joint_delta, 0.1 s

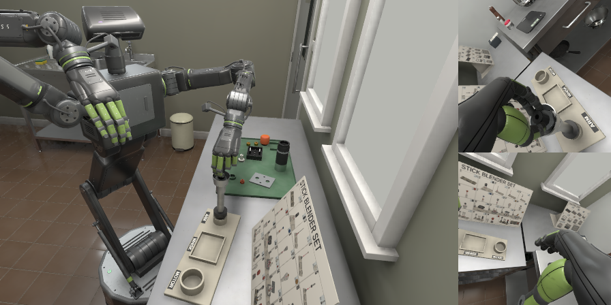R joints 3 137 28 116 120 -62 44, 392 -245 443, 0 0 -100, 100 0 0, 96, tips 15 -12 123, 21 106 124, 4 106 125, -13 107 122, -28 104 102. L joints 104 34 -100 95 108 -49 -12, 497 31 234, 1 0 -100, -36 93 -1, 17, tips 15 -30 124, 24 -62 125, 6 -62 125, -10 -40 65, -21 -40 59. Torso joints 445. Base. Camera 953 -516 721, -53 68 -51, 78 63 3

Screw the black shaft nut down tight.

L500500500500500500500484t502479493i498508498m499509496r500500497l500500497 B500500500
